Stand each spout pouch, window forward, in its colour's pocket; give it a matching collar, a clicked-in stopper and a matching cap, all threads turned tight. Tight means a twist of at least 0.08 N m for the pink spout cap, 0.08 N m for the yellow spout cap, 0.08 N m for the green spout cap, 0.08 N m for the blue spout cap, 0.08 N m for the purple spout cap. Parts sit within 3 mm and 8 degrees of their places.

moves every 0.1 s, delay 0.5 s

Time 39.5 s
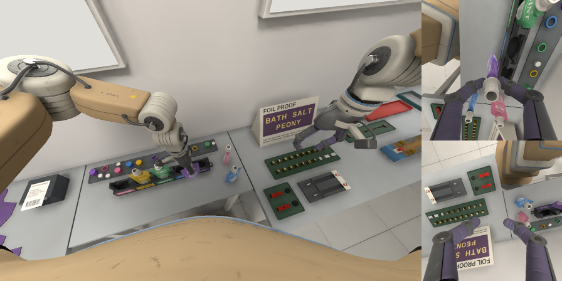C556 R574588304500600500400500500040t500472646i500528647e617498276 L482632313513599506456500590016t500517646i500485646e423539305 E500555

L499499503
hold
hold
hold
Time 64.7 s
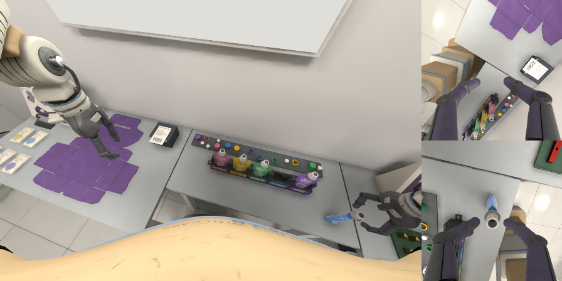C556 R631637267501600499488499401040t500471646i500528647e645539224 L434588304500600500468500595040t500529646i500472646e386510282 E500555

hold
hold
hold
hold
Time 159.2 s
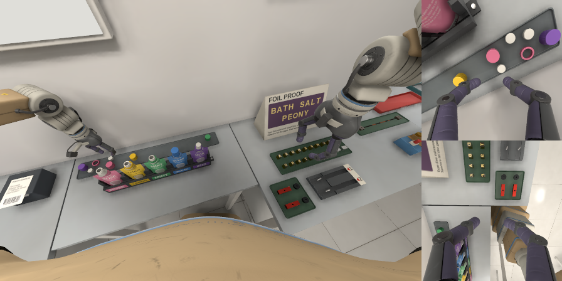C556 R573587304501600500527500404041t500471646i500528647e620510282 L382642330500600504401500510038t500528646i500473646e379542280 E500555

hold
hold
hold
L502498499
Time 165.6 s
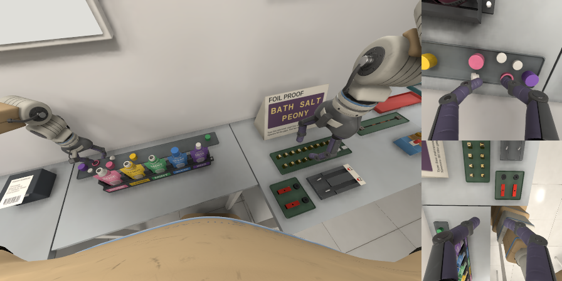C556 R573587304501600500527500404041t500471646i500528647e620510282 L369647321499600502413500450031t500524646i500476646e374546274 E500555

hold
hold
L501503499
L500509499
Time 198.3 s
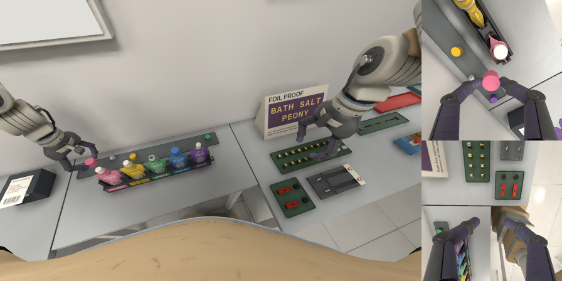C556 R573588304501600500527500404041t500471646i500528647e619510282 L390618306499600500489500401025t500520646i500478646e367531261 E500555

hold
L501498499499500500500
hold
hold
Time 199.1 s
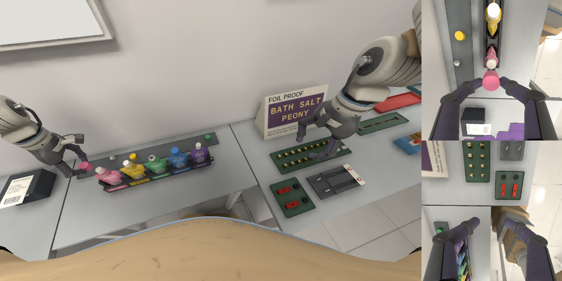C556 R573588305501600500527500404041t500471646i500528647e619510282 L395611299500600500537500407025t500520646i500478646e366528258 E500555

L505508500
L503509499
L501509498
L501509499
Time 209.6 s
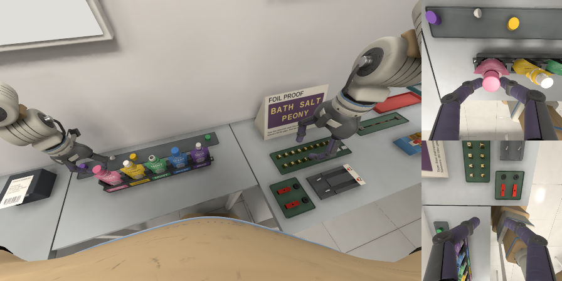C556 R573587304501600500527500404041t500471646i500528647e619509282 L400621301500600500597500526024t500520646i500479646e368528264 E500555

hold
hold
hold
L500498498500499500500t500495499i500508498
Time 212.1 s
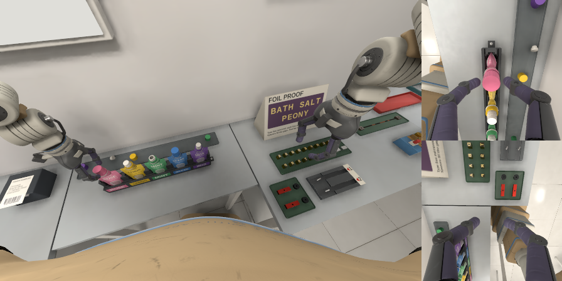C556 R573588305501600500527500404041t500471646i500528647e619510282 L400622301500600500458500591039t500528646i500473647e368531264 E500555

L501498499500451500500
L501499499500459500500
L500499499500475500500
hold
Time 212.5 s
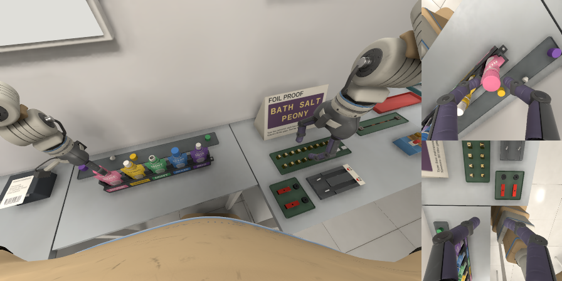C556 R573588304501600500527500404041t500471646i500528647e619510282 L400622301500600500403500524039t500528646i500473647e368531264 E500555

hold
hold
Lt500495500i500505500
L500498498500501500500
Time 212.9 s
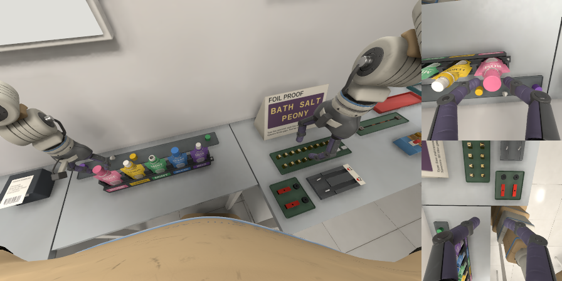C556 R573588305501600500527500404041t500471646i500528647e619510282 L400622301500600500405500469039t500528646i500473647e368531264 E500555

L500498498500502500500t500495500i500505500
L501498499500504500500t500495500i500505500
L501499499500513500500t500495500i500505500
L501499499500525500500t500495500i500506500
L500499499500538500500t500495498i500508497
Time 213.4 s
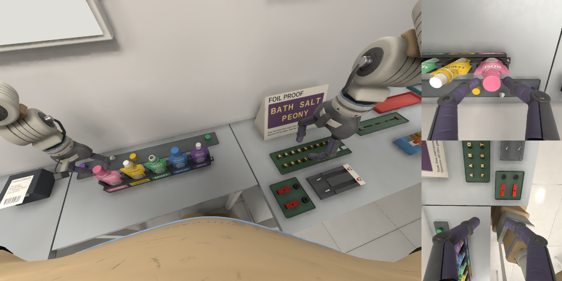C556 R573588305501600500527500404041t500471646i500528647e619510282 L400622301500600500405500468035t500526646i500474647e368531264 E500555

L501499499500548500500t500487494i500521491e502497503
L501499499500553500500t500479490i500533484
L501499499501555500500t500477490i500534483
L501498499501554500500t500477490e502497502
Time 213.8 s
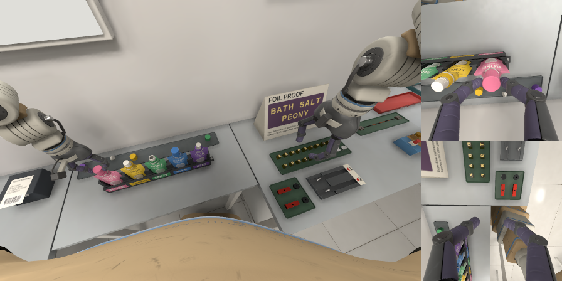C556 R573588305501600500527500404041t500471646i500528647e619510282 L400622300500600500402500480026t500521646i500478647e368531264 E500555

L501498498500556500500
L501498499500556500500
L500498499500555500500
L500498499501554500500e502497502
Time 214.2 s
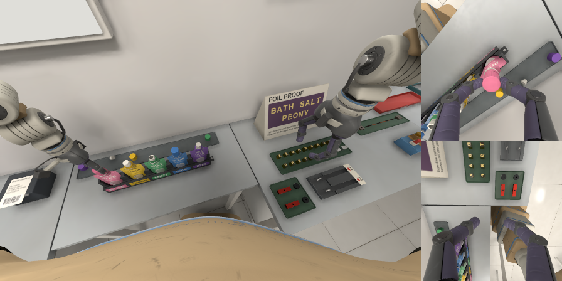C556 R573587305501600500527500404041t500471646i500528647e619509282 L400621300500600499411500545023t500520645i500480646e368530264 E500555

L501499499501554500500
L501499499500549500500
L501499499500542500500
L501498499500534500500
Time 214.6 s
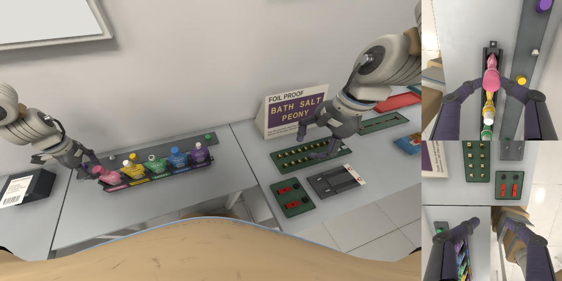C556 R573587304501600500527500404041t500471646i500528647e619509282 L400621300500600500468500595023t500519645i500480646e368530264 E500555

L501498499501529500500
L500498499501526500500
L500498499500526500500
L501498498500526500500e501496502
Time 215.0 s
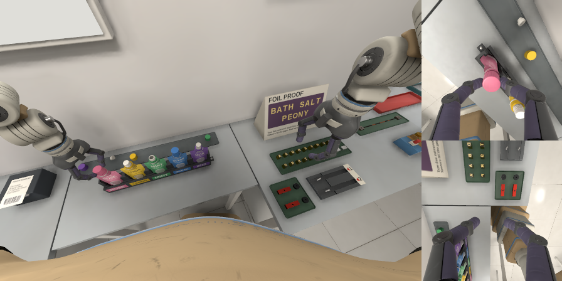C556 R573588304501600500527500404041t500471646i500528647e619510282 L400622301500600500538500592023t500519645i500480646e368529264 E500555

L501498499500526500500
L501498499500526500500
L501499499500524501500
L501499499501519500500
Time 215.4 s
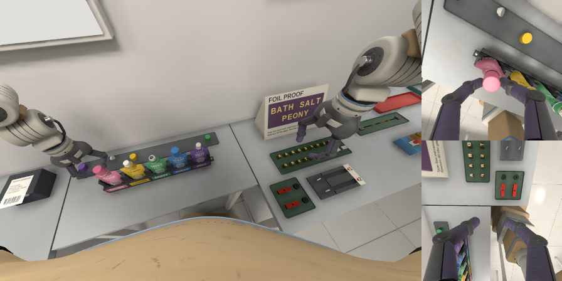C556 R573588304501600500527500404041t500471646i500528647e619509282 L400622301500600500573500569023t500519645i500480646e368530264 E500555

L501498499500498500500
hold
hold
hold
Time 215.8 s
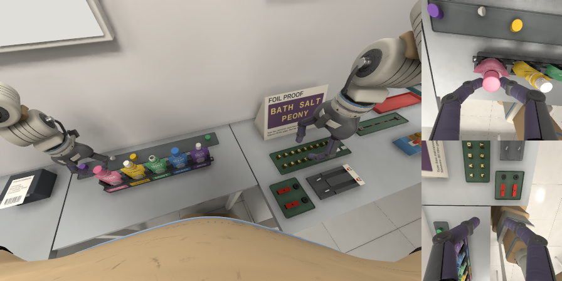C556 R573588304501600500527500404041t500471646i500528647e619510282 L400622300500600500592500539023t500519645i500480646e368529264 E500555

hold
Lt500481492i500529487
L500498499500500500500t500492497i500513496
Lt500501500i500499500
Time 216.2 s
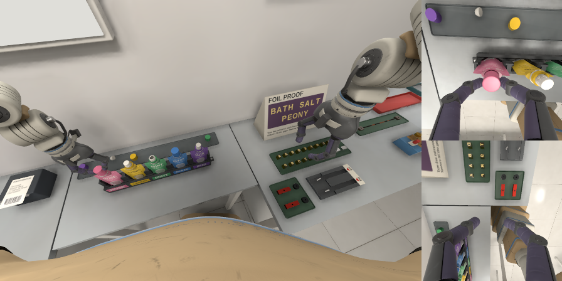C556 R573588305501600500527500404041t500471646i500528647e619510282 L400622301500600500593500537023t500520645i500480646e368529265 E500555

L501497499t500503500i500497500
L500489503500496500500t500504500i500495500
L499481509500488500500t500507500i500493500
L500481519500475500500
L502488527500464500500i500497500
L504497534500455500500t500501500
L507505535500453501500e520498530
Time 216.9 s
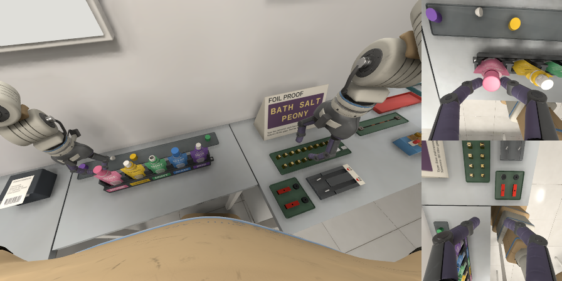C556 R573588305501600500527500404041t500471646i500528647e619510282 L400621301500600500592500539029t500523646i500477647e368529265 E500555

L509513533500452501500e522503531
L509519532501451501500
L509525527501451500500
L508529522501451500500
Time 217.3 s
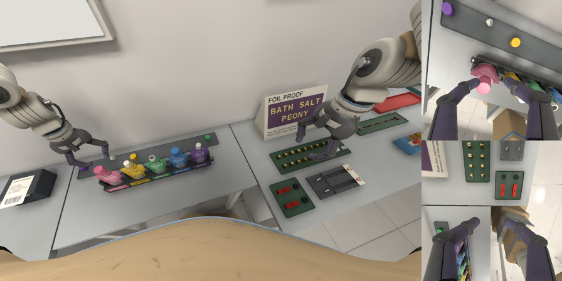C556 R573588305501600500527500404041t500471646i500528647e619510283 L400616310501600499571500570040t500529646i500472647e371527268 E500555

L507532517501451501500
L506533514501453501500
L504533510501455500500
L503531506501460500500
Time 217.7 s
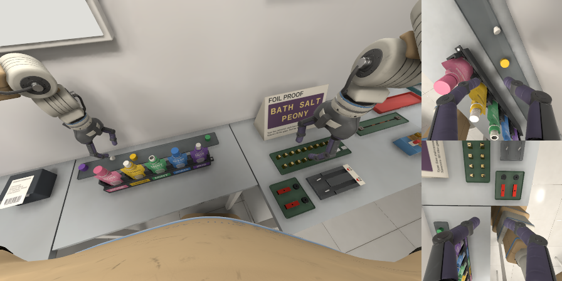C556 R573588304501600500527500404041t500471646i500528647e619510282 L403623324500600499510501599040t500529646i500472647e379528280 E500555

L501526502501468501500
L501520500501478500500
L500511499501488500500
hold
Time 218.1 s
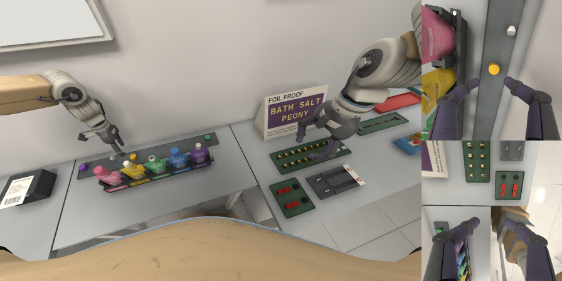C556 R573588304501600500527500404041t500471646i500528647e619510282 L405636331500600499446501584040t500529646i500472647e386538288 E500555

hold
hold
hold
hold
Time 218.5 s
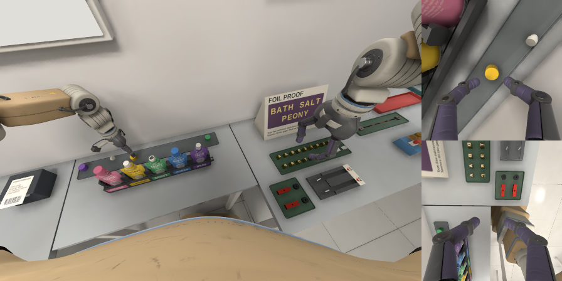C556 R573588304501600500527500404041t500471646i500528647e619510282 L406647332500600499417500555040t500529646i500472647e389547290 E500555

L500498499
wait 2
L501498499
hold
L501499499
L500504498
L500509498
L501513499
L501515499
L500514498
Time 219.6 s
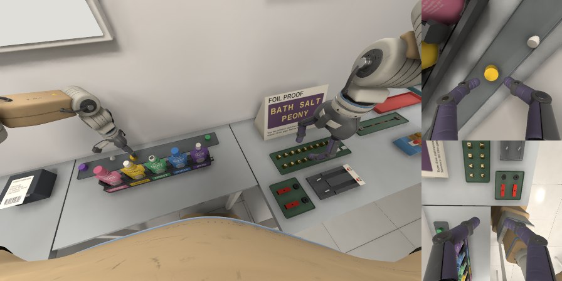C556 R573588304501600500527500404041t500471646i500528647e619510282 L406647333500600500416500554040t500529646i500472647e390548290 E500555

L500510499
L500505499
L501502499
hold
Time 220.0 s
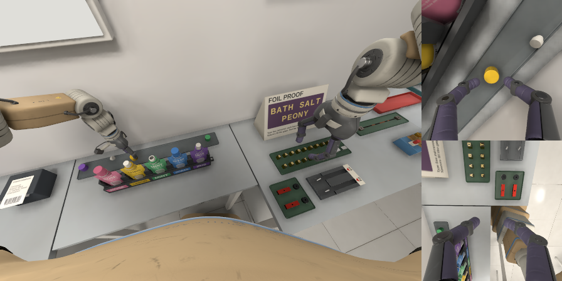C556 R573588304501600500527500404041t500471646i500528647e619510282 L406651333500600500416500554040t500529646i500472647e391550290 E500555

hold
hold
Lt500496500i500505500
hold
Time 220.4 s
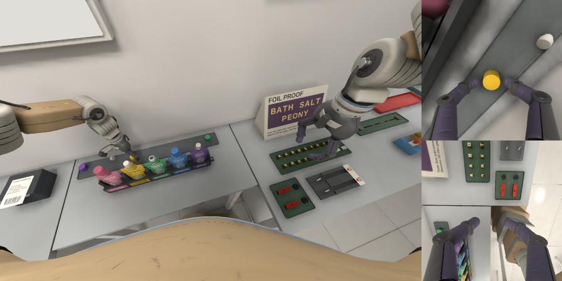C556 R573588304501600500527500404041t500471646i500528647e619510282 L406656333500600500416500554040t500529646i500472647e393553291 E500555

Lt500496500i500505500
Lt500496500i500505500
Lt500496500i500505500
Lt500496500i500505500
Lt500501500i500501500
Lt500497499i500506498
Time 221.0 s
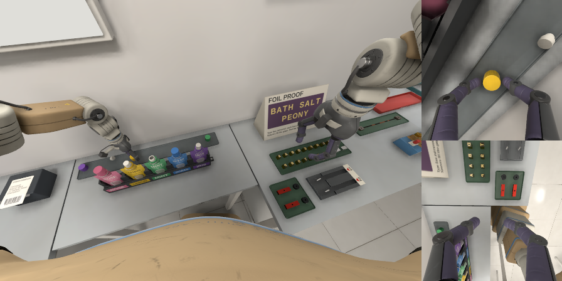C556 R573588304501600500527500404041t500471646i500528647e619510282 L406656333500600500416500554034t500526646i500475647e393554291 E500555

Lt500495498i500509497
Li500508497
L500495498500497500500t500494499
L500488498500494500500e499492501
L501480496500486500500
L502472494500476500500
L503468490500467500500
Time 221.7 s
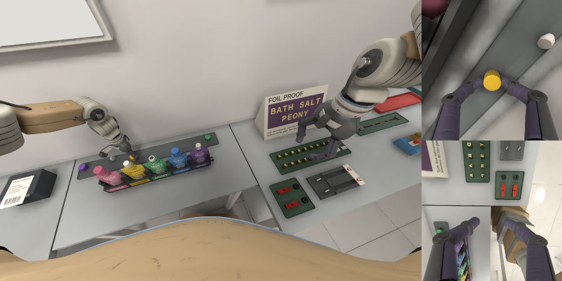C556 R573588304501600500527500404041t500471646i500528647e619510282 L406656333500600500416500554026t500522646i500480647e393553291 E500555

L504466489500461500500
L505467487500458500500
L506466486500456500500e490485493
L507467485500456500500e492476494
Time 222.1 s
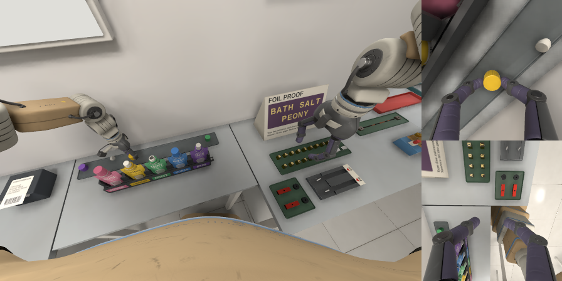C556 R573588304501600500527500404041t500471646i500528647e619510282 L406651332500600500409500542025t500522646i500480646e389550289 E500555

L508468484499456499500e495470497
L509469482499456499500e496471495
L509471480499456500500e496471495
L510472478499456500500e498474495
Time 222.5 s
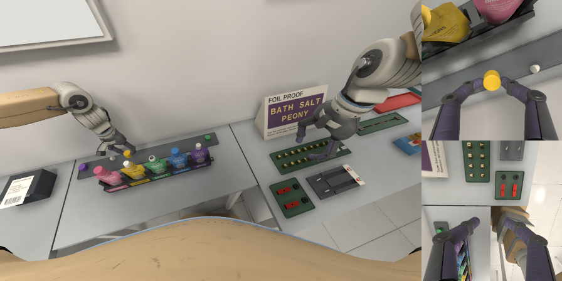C556 R573588304501600500527500404041t500471646i500528647e619510282 L408640328500600500400500497025t500522646i500480646e385546286 E500555

L510473477499456500500e496479493
L511476477500458499500e498479493
L511480478500462499500e499483494
L510483481499468500500
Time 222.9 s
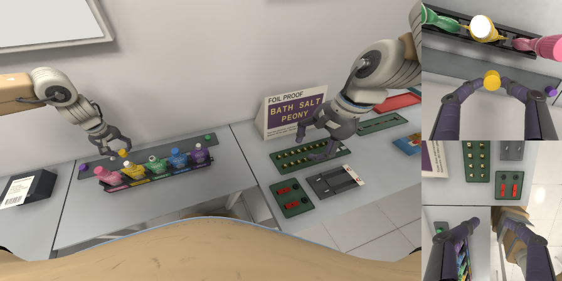C556 R573589304501600500527500404041t500471646i500528647e619510282 L410627322500600501420500440025t500522646i500480646e381536283 E500555

L507488484499475500500
L505493490499484500500
L502496494
L501498498500498500500
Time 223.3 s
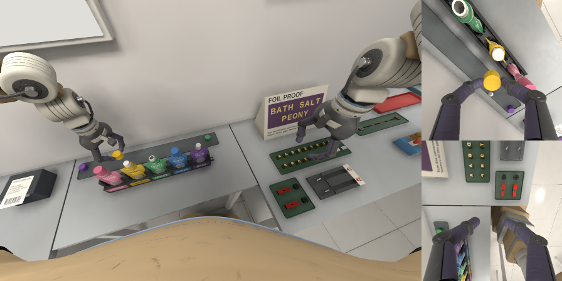C556 R573588304501600500527500404041t500471646i500528647e619510282 L414617314500600501469501405025t500522646i500480646e379526280 E500555

hold
hold
L507501499500498500500
L513504500500496500500
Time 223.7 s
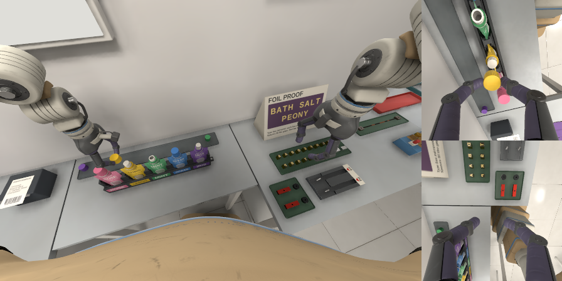C556 R573588304501600500527500404041t500471646i500528647e619510282 L418612307500600500506500400025t500522646i500480646e378523278 E500555

L514506500
L510507500500498500500
L505508499
L502509499500499499500
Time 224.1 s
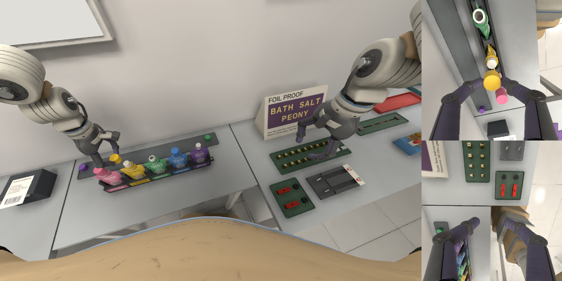C556 R573588304501600500527500404041t500471646i500528647e619510282 L418612307500600500507500400025t500522646i500480646e379523279 E500555

L500510499
L499510499
L500508499
L501506498
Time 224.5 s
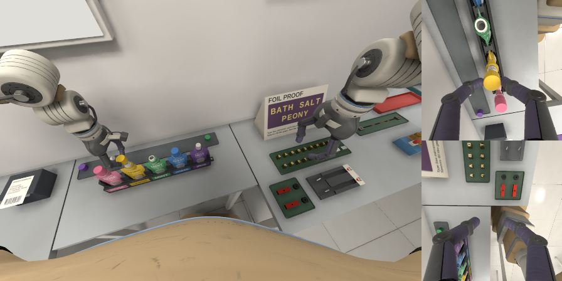C556 R573588304501600500527500404041t500471646i500528647e619510282 L422614308499600500511500401025t500522646i500480646e381524282 E500555

hold
L500500499
hold
hold
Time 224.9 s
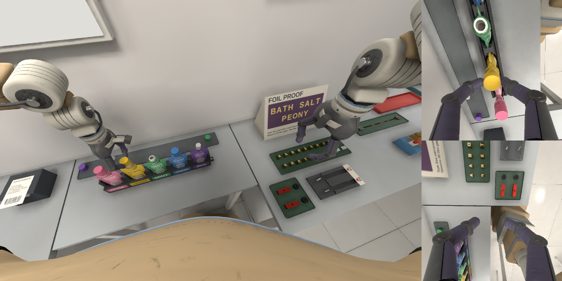C556 R573588304501600500527500404041t500471646i500528647e619510282 L423619308500600500512500401025t500522646i500480646e381527283 E500555

L500499499500513500500t500493498i500509498
L501499499500528500500t500489496i500514496
L501499499501543500500i500515495e504495502
L501500499501551500500t500488496i500516495
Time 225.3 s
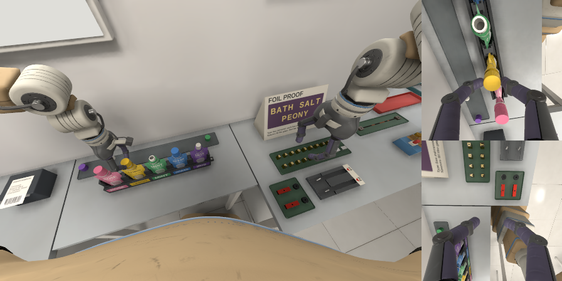C556 R573588304501600500527500404041t500471646i500528647e619510282 L423620308500600500512500401025t500522646i500480646e382528283 E500555

L501499499500556500500
L501499498500557500500
L501499499500558500500e504497503
L500499499501557500500
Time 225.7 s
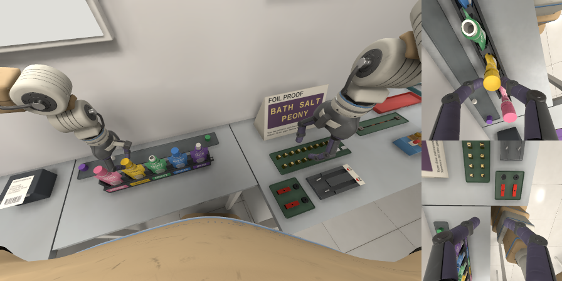C556 R573588304501600500527500404041t500471646i500528647e619510282 L423620308500600500477500403024t500521646i500480646e382527283 E500555

L500499499501558500500
L500500498500558500500e503496502
L500500498500558501500
L500499498500558501500
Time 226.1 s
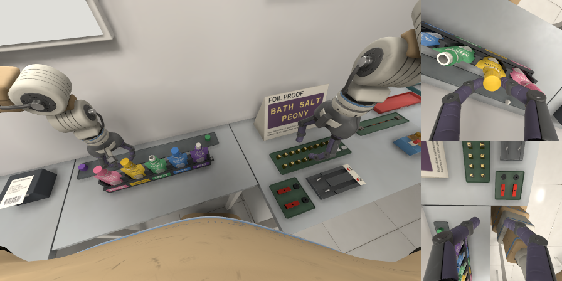C556 R573588304501600500527500404041t500471646i500528647e619510282 L423620308500600500421500439024t500521646i500480647e382526283 E500555

L501499498500557500500
L500499499500558500500
L500499499501557500500
L500500499501558500500
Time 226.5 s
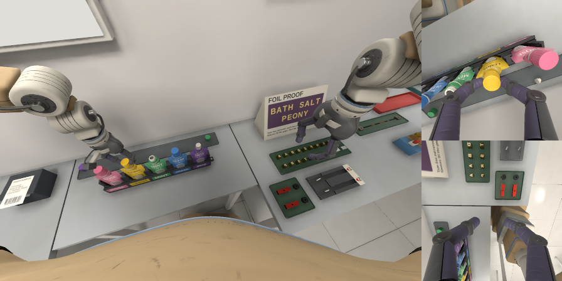C556 R573588304501600500527500404041t500471646i500528647e619510282 L423621308500600500401500516024t500520646i500480647e382525283 E500555

L500500499500557500500
L500499499500556500500
L500499499500557500500
L500499499501557500500
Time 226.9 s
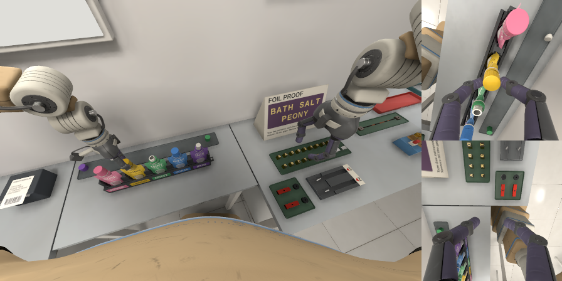C556 R573588304501600500527500404041t500471646i500528647e619510282 L423621308500600500444500583024t500520646i500480647e383524283 E500555

L499499499501557500500e500505500
L499499499501558500500
L500499499500558500500
L500499499500557500500
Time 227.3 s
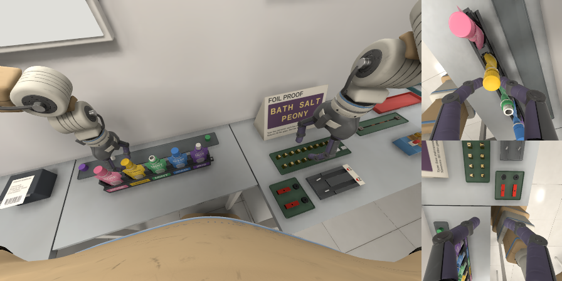C556 R573588304501600500527500404041t500471646i500528647e619510282 L423621308500600500520500598024t500520646i500480647e383524284 E500555

L500500499500558500500
L500499499501557500500
L500499499501557500500
L500500499500556500500
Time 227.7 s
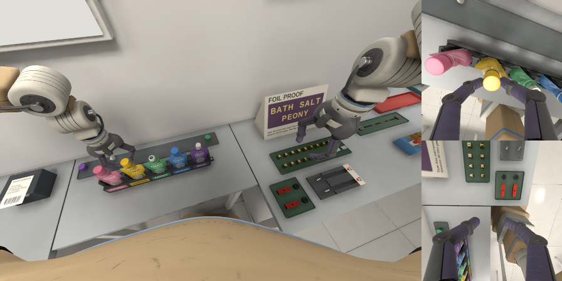C556 R573588304501600500527500404041t500471646i500528647e619510282 L422621308500600500589500545024t500520646i500480647e383524283 E500555

L501499499500550500500
L501499499500541500500
L500499499500526500500
L500499499
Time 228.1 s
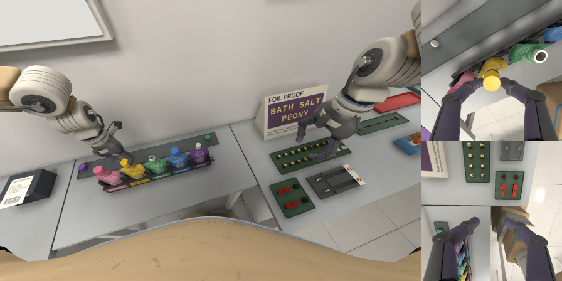C556 R573588304501600500527500404041t500471646i500528647e619510282 L422621308500600500597500475024t500520646i500480647e383524283 E500555

hold
L501499499500500500500
Lt500492497i500513496
L500499499500499500500t500497499i500504499
